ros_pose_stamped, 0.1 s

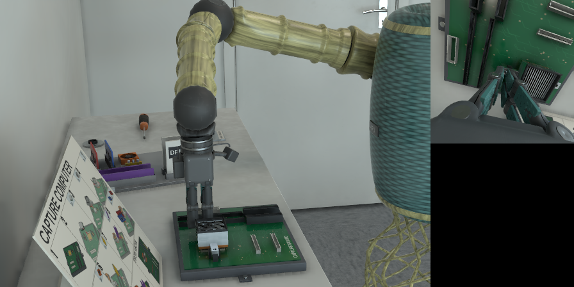R 660 272 57, 0 0 -100, 2 100 0, 7. Camera 766 1523 626, -11 -94 -31, -99 12 -3
pose: {position: {x: 0.6600, y: 0.2718, z: 0.0569}, orientation: {x: -0.012, y: -1.000, z: 0.000, w: 0.001}}
gripper: {position: 0.0074}

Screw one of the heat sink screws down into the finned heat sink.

pose: {position: {x: 0.6579, y: 0.2670, z: 0.0538}, orientation: {x: -0.201, y: -0.980, z: -0.003, w: -0.001}}
gripper: {position: 0.0000}
